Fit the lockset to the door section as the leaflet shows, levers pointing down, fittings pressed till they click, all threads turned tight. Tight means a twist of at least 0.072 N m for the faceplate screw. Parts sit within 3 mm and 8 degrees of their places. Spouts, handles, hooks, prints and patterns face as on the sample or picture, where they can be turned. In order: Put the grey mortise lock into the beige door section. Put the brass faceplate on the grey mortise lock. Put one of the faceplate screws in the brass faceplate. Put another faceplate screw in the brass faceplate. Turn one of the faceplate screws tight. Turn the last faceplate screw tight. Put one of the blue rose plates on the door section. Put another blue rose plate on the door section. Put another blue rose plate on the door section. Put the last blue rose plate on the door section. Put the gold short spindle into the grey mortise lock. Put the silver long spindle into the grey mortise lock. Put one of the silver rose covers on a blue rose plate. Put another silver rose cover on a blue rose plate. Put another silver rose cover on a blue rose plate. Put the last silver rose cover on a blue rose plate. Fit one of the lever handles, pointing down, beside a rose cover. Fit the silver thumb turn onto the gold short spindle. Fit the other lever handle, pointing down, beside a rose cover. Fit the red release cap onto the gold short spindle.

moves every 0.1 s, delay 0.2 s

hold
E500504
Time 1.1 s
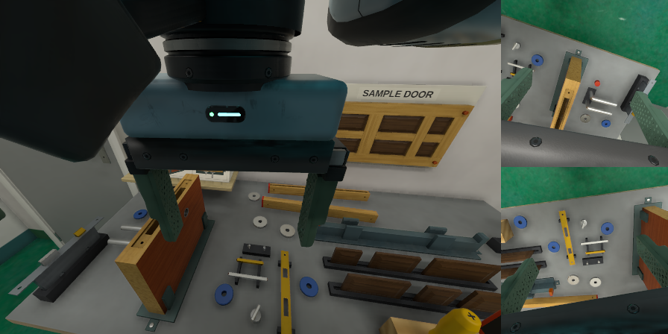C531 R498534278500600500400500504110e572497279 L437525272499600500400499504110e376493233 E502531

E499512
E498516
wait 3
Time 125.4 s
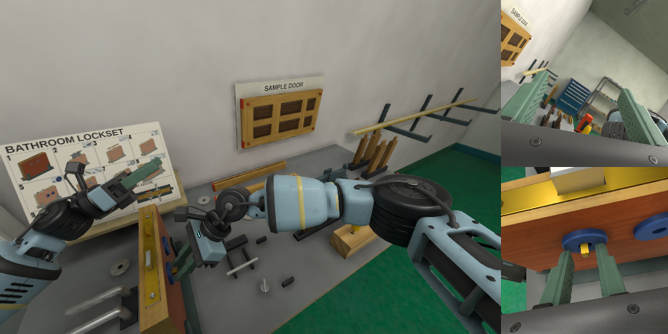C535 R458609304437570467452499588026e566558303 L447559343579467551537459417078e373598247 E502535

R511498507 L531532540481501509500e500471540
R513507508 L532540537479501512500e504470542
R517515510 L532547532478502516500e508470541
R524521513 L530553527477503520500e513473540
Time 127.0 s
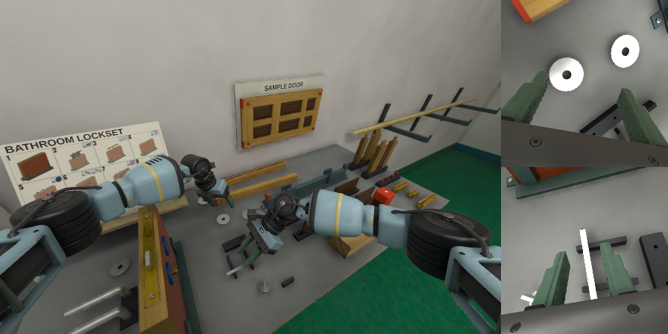C535 R494636324437570466453500588036e585573297 L474633372524596511593480469078e413567303 E502535

L496514499495499512500
L498507499498499505500
hold
hold
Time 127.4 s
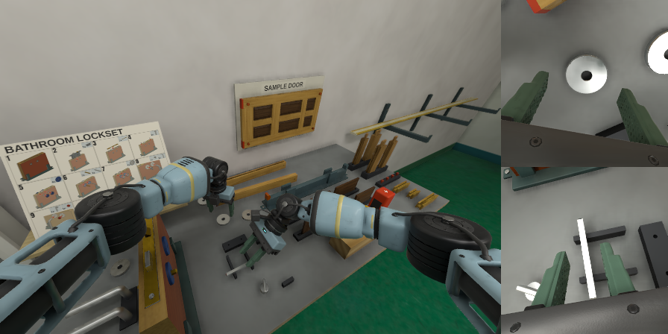C535 R496637325437570466453500588036e586574296 L471641372500600500596500471078e435568306 E502535

hold
hold
R505504503500500500487 L501504500500500500493
R510508505 L502509500
R515512507 L502513499
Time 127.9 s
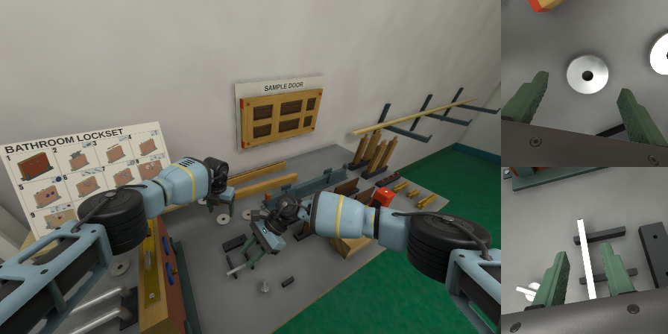C535 R496637325438571467453500588036e586575296 L471642372500600500596500472078e437569306 E502535

R517514508 L502514500
R514514506 L502514500
R509512504500500499500 L502513499
R504509502 L500509500
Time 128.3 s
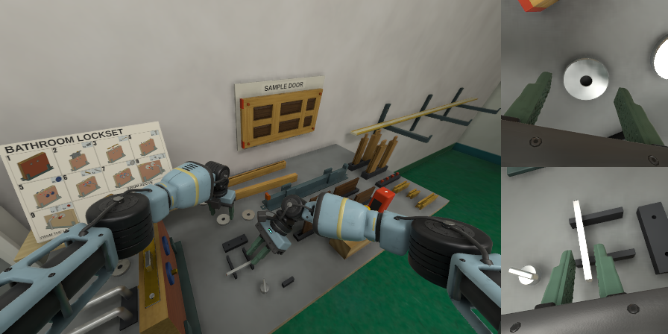C535 R502642328437570466453500588023e587577295 L472646372500600500596500472071e440571305 E502535

R501507501 L499507500
R500505500 L500505500
R500502500500500500477 L501503500500501500460
L500501500500501500460
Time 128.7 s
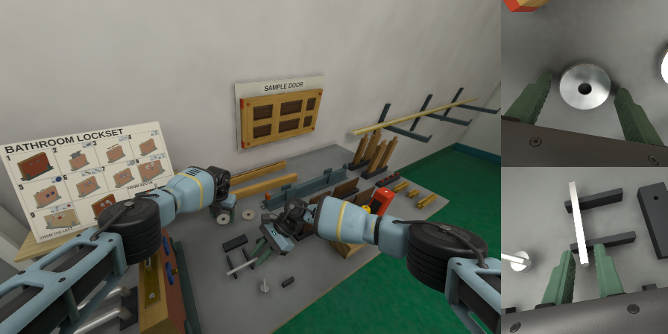C535 R504646329438571466453501588023e586579295 L473651372500600500596500471071e443573304 E502535

L500500500500500500460
L500500500500499500460
L500498500500500500490
R500494500 L500487500500503500490
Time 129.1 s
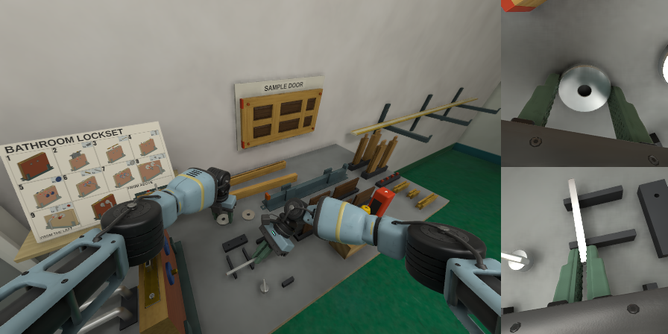C535 R504647329438571466453501588007e586579295 L473652372500600500596500471055e444574304 E502535

R500487500 L500475499500506498490
R499486500 L498468493500511495500
R498491500 L496467486500515492500
R497492500 L494466482500518491500
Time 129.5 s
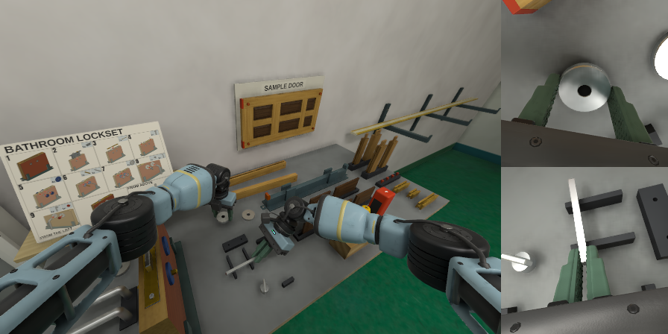C535 R504643329438571467453500588007e587577295 L473644371502600500594498465055e433569305 E502535

R492490501 L493463477501520489500
R487488501 L492461470501522486500
R480483502 L491459464503524484500
R475478502 L490459460504524482500
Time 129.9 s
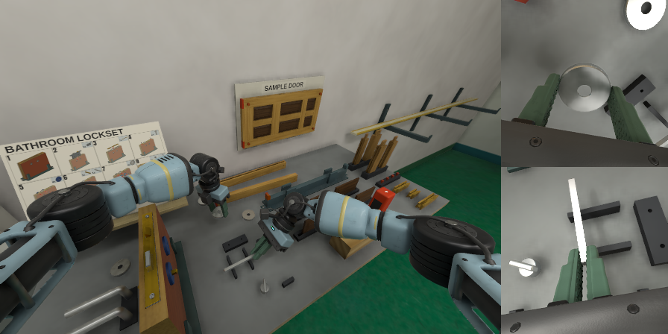C535 R502640329438571466453501588007e587576295 L470631364513599499582488444055e416565304 E502535

R472474502 L491459457506524481500
R472473502e483484509 L491460454507524480500
R473473503500500501500e482484508 L493461453509522479500e453498464
R473473503 L495461453510521477500
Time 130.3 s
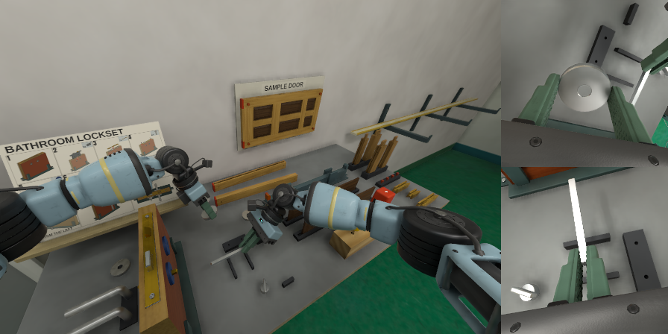C535 R492631330438571466453501588007e581572298 L466614348537593497553476419055e392562294 E502535

R473474503 L497461453511520476500
R474476502 L498462452512518475500
R477479502 L501463451513515474500
R481482502 L504465451514513474500
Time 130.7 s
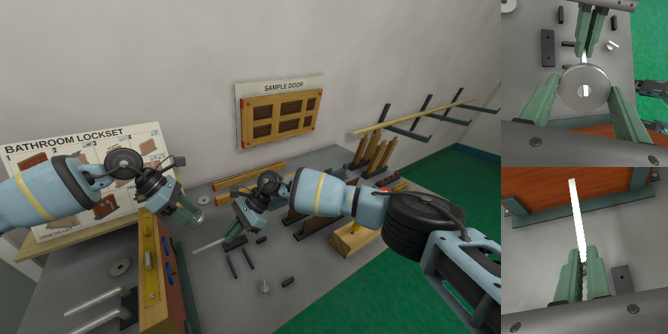C535 R480619331438571466453500588007e572565302 L464597327563577493517478404055e373562277 E502535

R486487502501500501500 L507468454513511474500
R489490501 L508471458511508475500
R494494501500500500500 L508478466508505479500
L508485475506503484500
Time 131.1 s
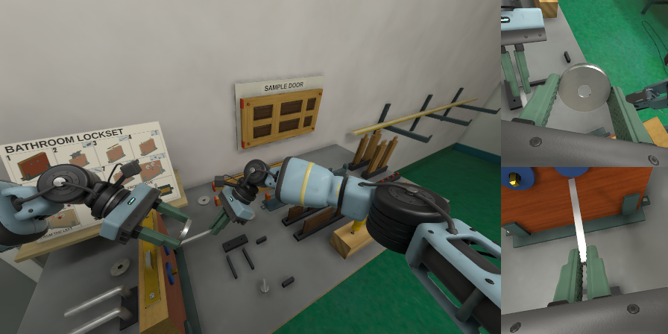C535 R471611332437571467453499588007e565561303 L466581304588546490490499401055e360562254 E502535

L505492486503501491500
L502497495
hold
hold
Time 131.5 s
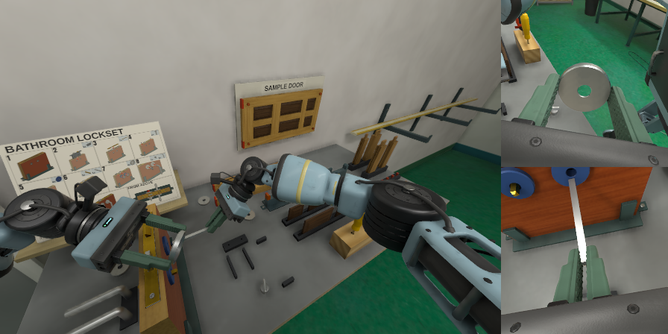C535 R470610332438571467452500588007e564561303 L468575294595529490487508401055e357561249 E502535

R496500497
R492500494500500501500
R491500494
R492500496
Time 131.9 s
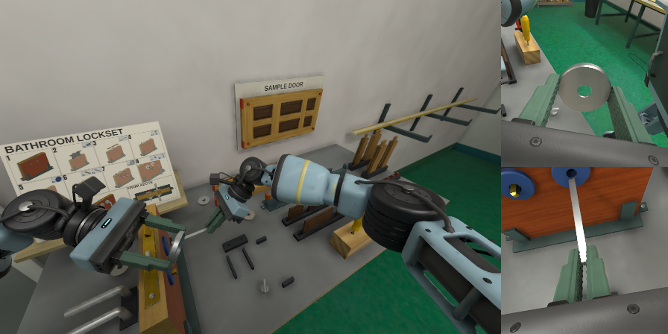C535 R469610331437570467453499588007e563561303 L468575294595529490487508401055e357561249 E502535

R492499496
R492500495
hold
R499500499
